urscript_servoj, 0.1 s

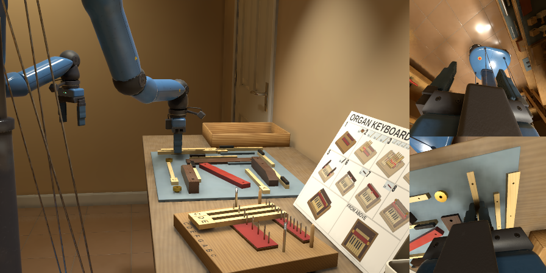R joints -11 21 65 0 -86 -123, 552 -125 891, 0 0 -100, 72 69 0, 11. L joints 0 -13 123 0 -109 0, 345 216 985, 0 0 -100, 0 -100 0, 94. Torso joints 835. Base. Camera -739 -1146 1300, 80 56 -21, 57 -82 2
servoj([-0.1896, 0.3686, 1.1295, -0.0012, -1.4953, -2.1489]) # right
rq_move(226) # right
servoj([0.0008, -0.2321, 2.1427, 0.0000, -1.9109, -0.0008]) # left
rq_move(0) # left
set_torso([0.835])
set_base([0.000, 0.000, 0.0000])

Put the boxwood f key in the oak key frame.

servoj([-0.1791, 0.3361, 1.2968, -0.0015, -1.6300, -2.1282]) # right
rq_move(254) # right
servoj([0.0001, -0.2330, 2.1438, -0.0002, -1.9108, -0.0001]) # left
set_base([0.000, 0.000, 0.0002])
